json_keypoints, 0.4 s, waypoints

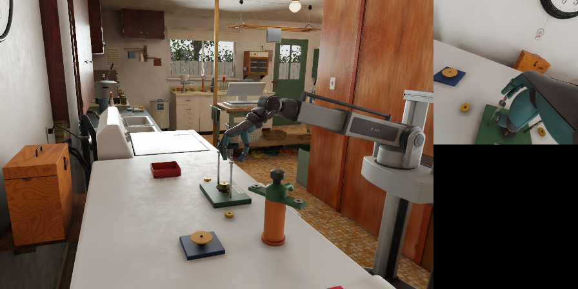R 809 176 1108, 15 28 -95, 99 -10 12, 40, tips 15 20 122, 23 75 123, 6 75 123, -9 31 78, -19 32 70. Base. Camera 1049 1163 1414, -18 -95 -25, -98 18 2
{"arm": {"points": [791.2, 142.0, 1222.3, 779.4, 178.5, 1104.7, 838.6, 172.6, 1112.2], "thumb": [15.0, 20.4, 121.9], "index": [23.4, 75.2, 122.9], "middle": [6.2, 75.4, 123.0], "ring": [-8.9, 31.5, 77.9], "little": [-18.6, 31.9, 70.2]}, "base": [0.0, 0.0, 0.000]}

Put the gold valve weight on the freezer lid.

{"arm": {"points": [822.9, 119.6, 1143.8, 793.3, 104.0, 1024.5, 853.4, 116.8, 1023.7], "thumb": [15.1, 19.1, 122.1], "index": [22.8, 76.1, 123.0], "middle": [6.2, 75.9, 123.1], "ring": [-8.9, 31.5, 77.4], "little": [-18.2, 32.2, 71.3]}}
